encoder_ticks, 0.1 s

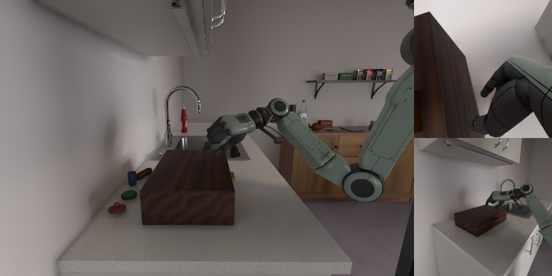R joints 28 9 125 45 -75 -70, 629 -112 149, 69 -16 -71, 58 70 41, 27, tips 19 24 149, 20 87 150, 8 52 89, -13 48 80. Torso joints 656. Base. Camera 628 582 354, 3 -97 -23, -100 -3 0
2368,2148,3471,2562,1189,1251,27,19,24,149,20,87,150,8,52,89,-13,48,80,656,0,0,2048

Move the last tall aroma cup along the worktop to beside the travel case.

2331,2164,3443,2487,1253,1362,24,20,27,149,20,84,150,7,52,89,-14,48,80,656,0,0,2048
